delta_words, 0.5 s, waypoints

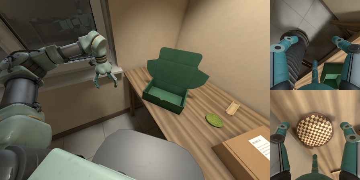R 795 450 34, 0 100 0, -86 0 51, 142, tips 0 -82 146, 71 41 146, -71 41 146. L -176 371 445, 0 100 0, -6 0 100, 103, tips 0 60 146, 52 -30 147, -51 -29 146. Base. Camera 495, 0 70 71, 100 0 0

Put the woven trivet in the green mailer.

R right 2 down 26 away 1 tipaway 0t500500500i500500500m500500500 L right 0 open 1t500501500i500500500m500500500 B500500500
